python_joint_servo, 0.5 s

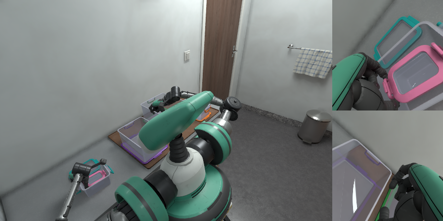R joints 117 83 -79 132 80 -74 42, 460 -242 244, 13 3 -99, 98 17 14, 22, tips 17 21 107, 17 73 108, 6 43 74, -10 41 66, -21 40 60. L joints 49 67 -40 125 46 -78 41, 503 264 58, 0 13 -99, -100 9 1, 22, tips 15 -21 124, 15 -72 125, 6 -44 68, -10 -40 61, -21 -40 55. Torso joints 194. Base. Camera -251 354 866, 61 -58 -54, -71 -70 -6
right.servo_j([2.040, 1.443, -1.382, 2.302, 1.400, -1.297, 0.740])
right.gripper.move(0.022)
right.move_thumb(0.017, 0.021, 0.107)
right.move_index(0.017, 0.073, 0.108)
right.move_middle(0.006, 0.043, 0.074)
right.move_ring(-0.010, 0.041, 0.066)
right.move_little(-0.021, 0.040, 0.060)
left.servo_j([0.860, 1.176, -0.694, 2.181, 0.810, -1.361, 0.711])
left.gripper.move(0.022)
left.move_thumb(0.015, -0.021, 0.124)
left.move_index(0.015, -0.072, 0.125)
left.move_middle(0.006, -0.044, 0.068)
left.move_ring(-0.010, -0.040, 0.061)
left.move_little(-0.021, -0.040, 0.055)
torso.move(0.194)
base.move(0.000, 0.000, 0.000)

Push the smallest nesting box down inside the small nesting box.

right.move_thumb(0.017, 0.021, 0.106)
right.move_index(0.017, 0.072, 0.108)
right.move_ring(-0.010, 0.041, 0.065)
left.servo_j([0.869, 1.177, -0.686, 2.185, 0.823, -1.374, 0.707])
left.gripper.move(0.007)
left.move_thumb(0.017, -0.044, 0.118)
left.move_index(0.018, -0.050, 0.119)
left.move_middle(0.006, -0.044, 0.063)
left.move_ring(-0.010, -0.041, 0.057)
left.move_little(-0.021, -0.041, 0.052)
